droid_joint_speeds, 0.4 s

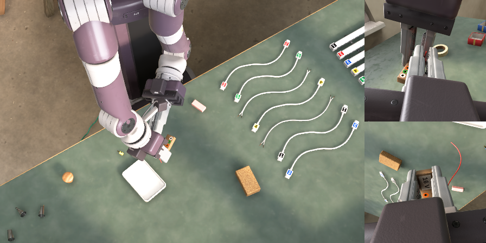R joints 11 34 31 96 59 23 -10, 461 -188 1041, 17 32 -93, -81 -50 -31, 21. L joints -51 72 6 115 11 -99 -19, 408 -177 1080, 76 -65 -9, -63 -69 -36, 7. Torso joints 904. Camera 912 -329 2270, -37 17 -91, 45 89 -2

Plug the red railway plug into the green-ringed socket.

[0.00, 0.00, 0.00, 0.00, 0.00, 0.00, 0.00, 1.00, 0.00, 0.00, 0.00, 0.00, 0.00, 0.00, 0.00, 1.00, 0.000]
